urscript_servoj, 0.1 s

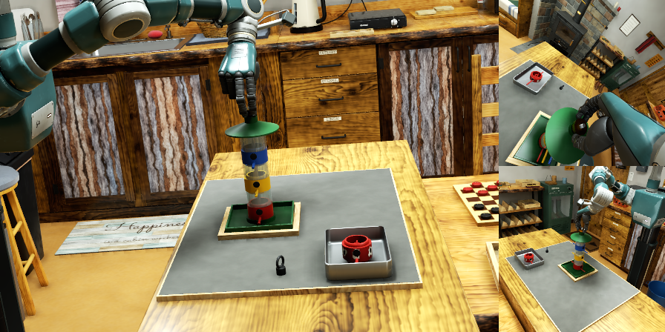R joints 117 2 -118 66 -74 110 -34, 582 -19 273, 1 0 -100, -7 -100 0, 28, tips 14 25 124, 24 67 125, 6 68 125, -10 40 59, -22 40 54. Torso joints 730. Base. Camera 790 -1610 644, -13 95 -30, 99 11 -10
servoj([2.0454, 0.0295, -2.0644, 1.1466, -1.2957, 1.9263, -0.5994])
rq_move(181)
set_thumb([0.014, 0.025, 0.124])
set_index([0.024, 0.067, 0.125])
set_middle([0.006, 0.068, 0.125])
set_ring([-0.010, 0.040, 0.059])
set_little([-0.022, 0.040, 0.054])
set_torso([0.730])
set_base([0.000, 0.000, 0.0000])

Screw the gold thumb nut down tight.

servoj([2.1056, 0.1418, -2.0376, 1.4102, -1.4728, 1.7357, -0.8877])
rq_move(168)
set_thumb([0.014, 0.023, 0.124])
set_index([0.024, 0.069, 0.125])
set_middle([0.006, 0.070, 0.125])
set_ring([-0.010, 0.041, 0.058])
set_little([-0.021, 0.040, 0.054])
set_base([0.000, 0.000, 0.0002])
